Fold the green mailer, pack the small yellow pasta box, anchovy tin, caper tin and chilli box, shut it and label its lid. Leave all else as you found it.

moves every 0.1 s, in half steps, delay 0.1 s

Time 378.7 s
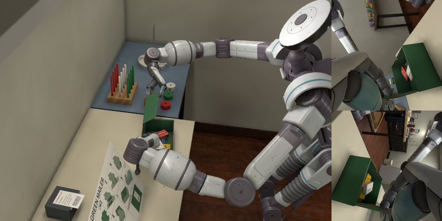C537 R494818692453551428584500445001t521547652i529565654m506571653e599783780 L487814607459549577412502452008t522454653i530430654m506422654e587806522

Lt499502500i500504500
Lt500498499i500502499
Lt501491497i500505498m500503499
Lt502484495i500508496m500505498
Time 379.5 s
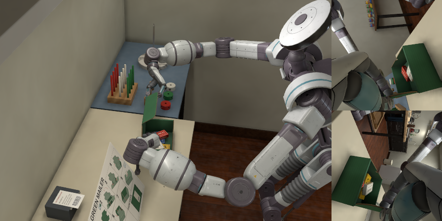C537 R494818692453551428584500445001t522546653i530564655m505570653e599783780 L487814607459549577412502452002t522451652i529432654m506424654e587806522

R500498500
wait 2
R502500498500506500500 L506500500500492502500
R508500496500512500500 L516500503500482500500
R518502493500522500500 L528502506500472500500
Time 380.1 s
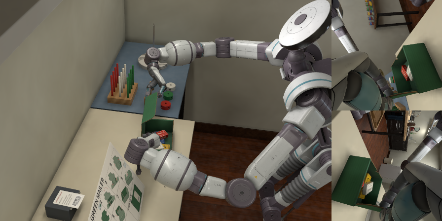C537 R494818692450551430582500442001t522546653i530564654m505570653e601783782 L488814607455549574415502447002t522451652i530433654m506425653e590807520

R523502489500532500500t502516494m501497499 L535502510500464500500
R527504486500538502500 L537502512500462502500t501487495
R525504485500540502500 L535504514500462500500
R523504485500538500500e552484539 L531502514502464500500e558506459
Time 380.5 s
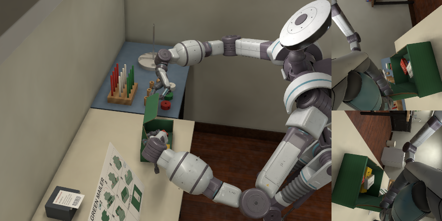C537 R498818690434551445564501423001t522546653i530564654m506571653e613783790 L494815609437550559432501427001t522451652i530433654m506426653e604812511

R521504483500536500500e542480532 L525502517502466500500
R519504481500534500500e533480526 L521500519500468502500
R517506479498532500500e525476521 L519500521500468502500
R515506477500532500500e515470517 L519500525500468500500
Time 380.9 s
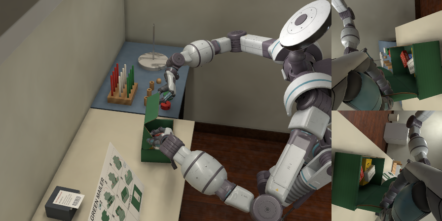C537 R502818687422551464543501410000t522546652i530564654m506570653e620778796 L499815612425550542452501412000t522450652i530433654m506427653e612811504

R515506475500532500500e503464512 L516500527500470500500
R511506473500528500500 L514502529500474500500
R507506474500522500500 L510500528502478500500
R504506472500518500500 L506500530500480500500
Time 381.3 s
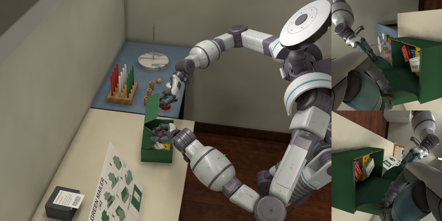C537 R504818682416550480524501403000t522547652i530564655m506569652e620771798 L501815617418551527470502405000t523450652i530432654m506428652e615812503

R504508470502516500500 L506500532500482500500
R502508468502516500500e493556480 L506500534500482500500
R506512468500516500500t501515495i500491496 L510504534500484500500
R517522477 L521516525
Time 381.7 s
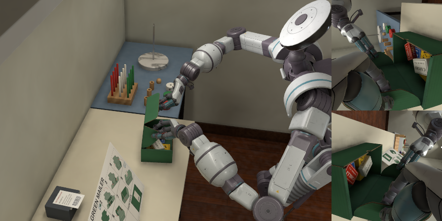C537 R506819676414550490512500401000t522548652i530566655m506568652e619780795 L503816622415551516483502402000t523450651i530431655m506428652e614819509

R525532489502504500500 L531526514t499489496i499513495
R534546496 L536538506
R536556500 L538550500
R533564510t501513496i499487495m500501500 L536558490
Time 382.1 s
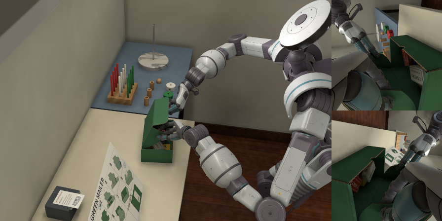C537 R513826675414550491510501401000t521549652i530568655m506568652e623786794 L510823624415550515484502401000t523450651i529430655m506428652e621823509

R525558515 L527554484
R515536511 L513534489
hold
hold
